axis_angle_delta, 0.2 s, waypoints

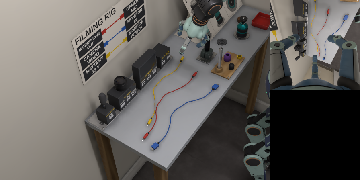R 417 105 296, 32 -17 -93, -65 68 -35, 85, tips 0 -56 147, 42 24 147, -42 24 147. Base. Camera 233 1287 1309, 24 -64 -73, -96 -25 -9

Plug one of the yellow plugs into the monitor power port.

position: 0.6 1.1 -1.5; rotation: -0.32 -0.24 0.92 13.6; gripper: 6.7; thumb: 0.0 0.8 0.0; index: -1.0 -0.6 0.0; middle: 1.0 -0.6 0.0
base: 0.0 0.0 0.0
